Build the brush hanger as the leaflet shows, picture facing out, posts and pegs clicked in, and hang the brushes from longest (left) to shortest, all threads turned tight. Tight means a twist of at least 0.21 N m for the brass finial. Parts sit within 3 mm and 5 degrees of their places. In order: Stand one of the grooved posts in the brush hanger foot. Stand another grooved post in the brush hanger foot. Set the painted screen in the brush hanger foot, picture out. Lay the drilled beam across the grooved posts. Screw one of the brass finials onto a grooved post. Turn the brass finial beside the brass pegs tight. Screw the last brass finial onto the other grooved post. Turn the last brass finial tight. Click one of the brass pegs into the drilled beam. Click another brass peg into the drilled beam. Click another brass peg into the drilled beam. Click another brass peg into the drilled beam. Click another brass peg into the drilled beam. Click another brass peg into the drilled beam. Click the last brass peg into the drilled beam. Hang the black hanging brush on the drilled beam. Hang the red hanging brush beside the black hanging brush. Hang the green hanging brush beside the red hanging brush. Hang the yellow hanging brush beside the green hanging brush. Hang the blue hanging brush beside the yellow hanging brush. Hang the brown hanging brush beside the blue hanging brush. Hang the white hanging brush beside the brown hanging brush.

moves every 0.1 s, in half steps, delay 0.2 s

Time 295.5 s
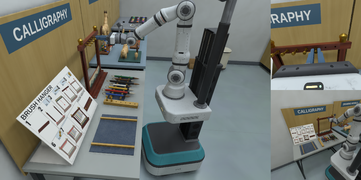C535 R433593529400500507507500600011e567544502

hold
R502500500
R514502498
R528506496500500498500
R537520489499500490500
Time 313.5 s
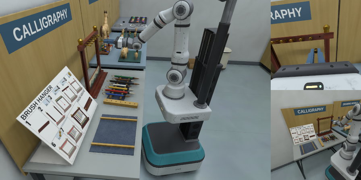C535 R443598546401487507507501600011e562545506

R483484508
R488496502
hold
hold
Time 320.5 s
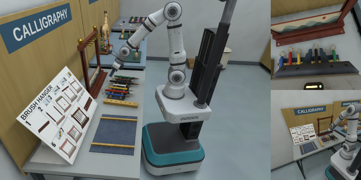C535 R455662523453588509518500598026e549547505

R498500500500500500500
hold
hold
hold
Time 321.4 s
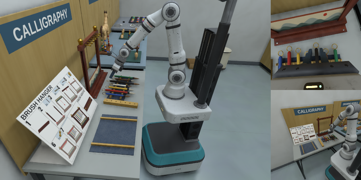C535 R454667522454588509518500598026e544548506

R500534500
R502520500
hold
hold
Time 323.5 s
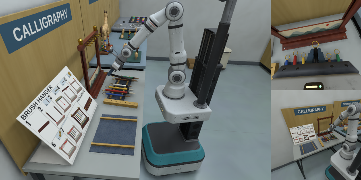C535 R449654518436576509517503599013e555546503

R475430469504498540500
R477432469504498540500
R482438470504498540500
R482440470506498542500
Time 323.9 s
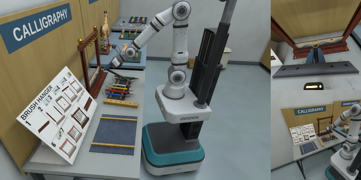C535 R444639511415552509513505599013e562545502

R484442472506498542500
R486444472506498540500
R488444469506498540500
R490446469506500542500
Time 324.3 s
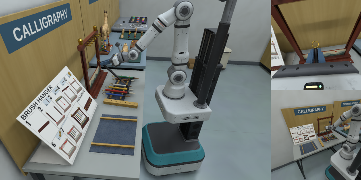C535 R441628506405529509511504599013e562545501

R492448469506500542500
R494448471506500542500
R498448470506498540500
R502452471506498540500
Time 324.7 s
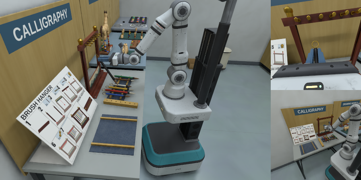C535 R439618500400501510510504599013e556545500

R506452471506498542500
R508452473508498541500
R501454476508498539500
R489456479505498536500
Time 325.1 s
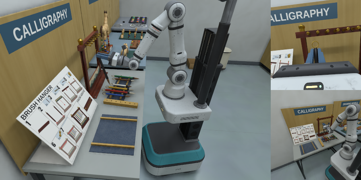C535 R440608494404473508508502600013e547547498

R476466485504498526500
R469480492502500516500
R476490499
R486498500500500502500
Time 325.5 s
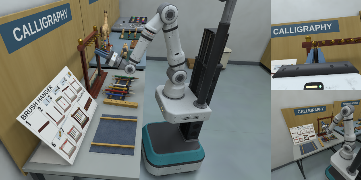C535 R437600490412454506506500600013e538550496

R498498500
hold
hold
R488500502
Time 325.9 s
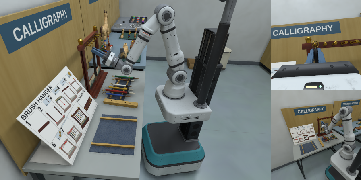C535 R434599490412452506506500600013e537550496

R476500501
R466500501
R466502501
R474506502
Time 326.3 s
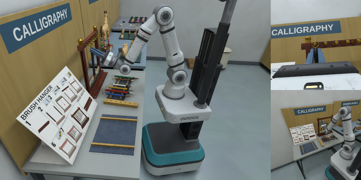C535 R430599490413452506506500600013e534551496

R486512502
R496510501
hold
hold
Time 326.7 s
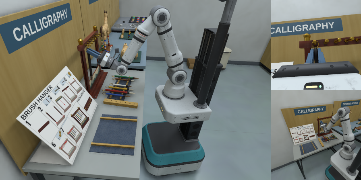C535 R427601490413452506506500600013e530553495

R500500500500500498513
hold
hold
hold
hold
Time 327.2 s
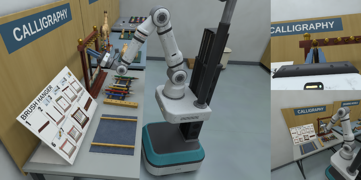C535 R427601490412453506506500600026e531553495

hold
R506502499
R516508500
R530520496500500498500
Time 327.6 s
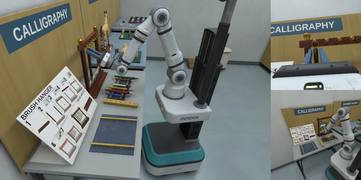C535 R427601490412453506506500600026e531553495

R541536490499498494500
R540550482496496484500
R531562475494494475500
R516570470493494467500
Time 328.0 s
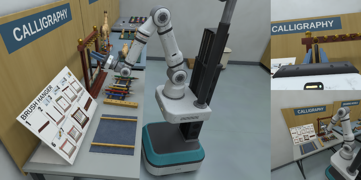C535 R434608489410457505505501600026e532552494

R506574469493492463500
R496574470492492461500
R492572473492492461500
R486572474492492461500
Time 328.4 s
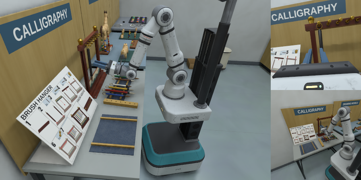C535 R436622483402480502501505600026e535551492

R485570476492492461500
R483568480492492461500
R484566484492492459500
R486562488492494459500
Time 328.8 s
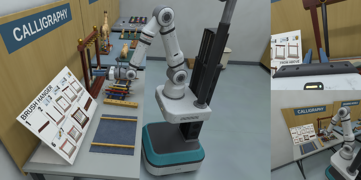C535 R433636478400507497498510599026e535551492

R493560491494494460500
R497558494494494460500
R502554500494494460500
R507548505494496460500
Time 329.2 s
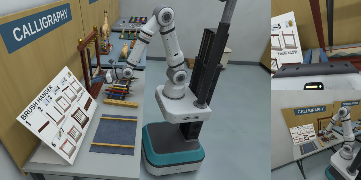C535 R431650476407537491497516599026e535551493

R512544511496496460500
R516538516498498458500
R523530521500500458500
R528524526500502460500
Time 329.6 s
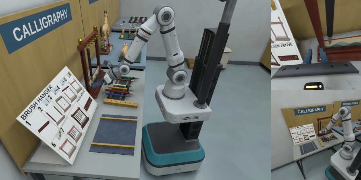C535 R433658478419558489499519598026e536550495

R532520530503502461500
R537518533507504461500
R539514535509506460500
R541514535511510460500
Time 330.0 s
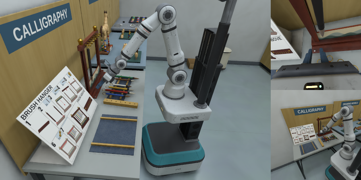C535 R439662483438578491506516599026e539549497

R543516534513510462500
R542516528514510468500
R536514523513510474500
R525510517507506481500
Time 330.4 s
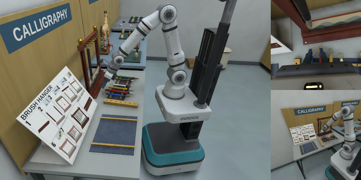C535 R448666491461592503516504599026e540549498

hold
hold
hold
hold
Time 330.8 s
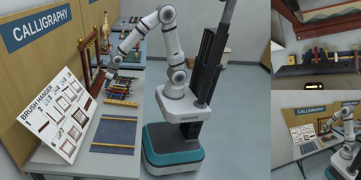C535 R450667492467594506518500598026e539549498

hold
R498512500
R496524499502502500500
R496534501
R498534498
R500530500
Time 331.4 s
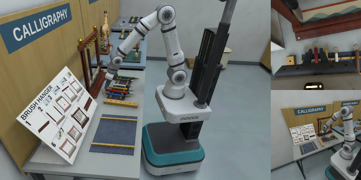C535 R450670492467594507519500598026e536551497

R500524500
R500514500
hold
R502500500500500498500
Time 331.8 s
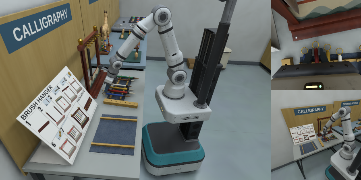C535 R450675492467594507519500598026e532552497

hold
hold
hold
R500500500498500500474
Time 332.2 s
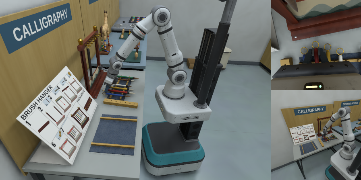C535 R450676492468594507519500598026e532552497

hold
R500500500500500500500
hold
hold
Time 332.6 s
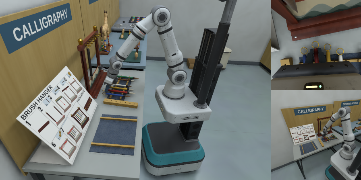C535 R450676492468594506519500598012e532552497

hold
R500492500
R498478500
R498462500499498504500
R494448497497496510500
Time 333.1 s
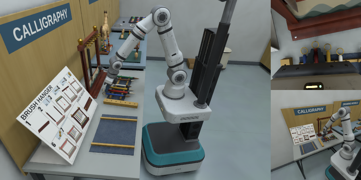C535 R450674492468594506519500598012e533552497

R491442491496492517500
R484444486493490525500
R482450484492486531500
R481452482493486535500
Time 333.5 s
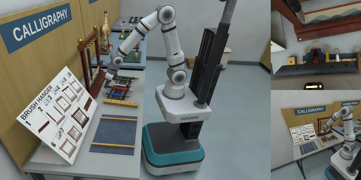C535 R448665491460592503515503599012e542548498

R483448482495486537500
R485444482495488537500
R487442482497488537500
R488438484497490537500
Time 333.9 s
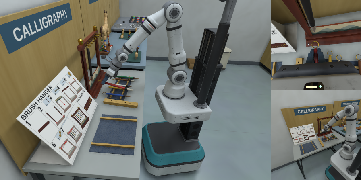C535 R444653487437577493503511599012e551546499

R488436486499492538500
R490434489499494538500
R491438491502496540500
R491438495502498540500
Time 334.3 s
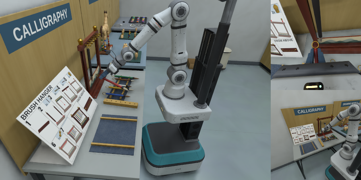C535 R442642484421561489494511599012e559545500

R492444499504500540500
R492444501503502538500
R493448505501504538500
R495448507501506538500
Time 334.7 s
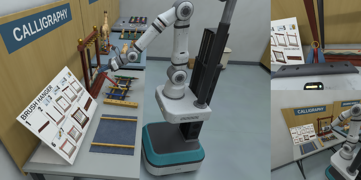C535 R441630483408537488490507599012e562545500

R498448512504506540500
R496446515504508540500
R497446521503508538500
R500446526501510538500
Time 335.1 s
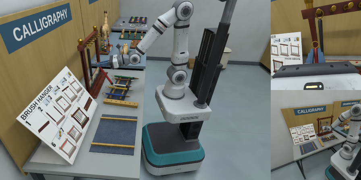C535 R440619485401512492493504600012e560545500

R503444534503512538500
R504444540503512538500
R498446543503512536500
R490454544502510532500
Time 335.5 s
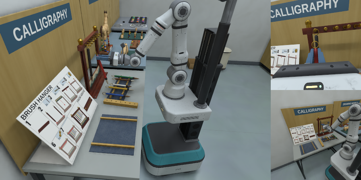C535 R440607492402483500500500600012e556545500

R481466535501508522500
R473480524500506514500
R477490511
R486498504
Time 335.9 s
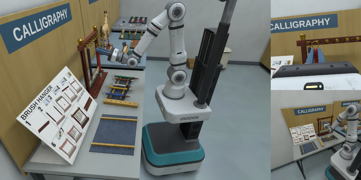C535 R437600499406466506506500600012e549547500

hold
hold
hold
R488500500
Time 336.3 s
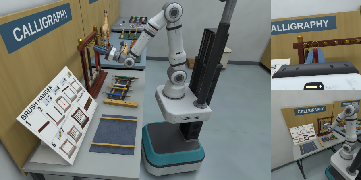C535 R435600500406466506506500600012e548547500

R478500501
R466502503
R466504503
R474506502
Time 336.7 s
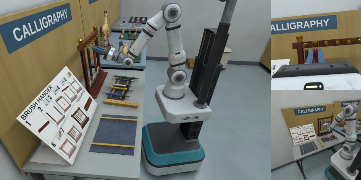C535 R430600500406466506506500600012e545548500

R486510500
R496506501
hold
hold
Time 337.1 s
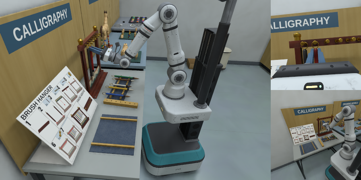C535 R428601500406465506506500600012e541549500

R500504500500500498514
hold
hold
hold
hold
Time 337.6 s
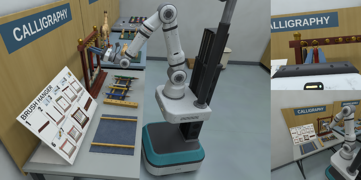C535 R427601500406466506506500600025e541549500

hold
R506500499
R518504499
R532510500500500498500
R543522504499502494500
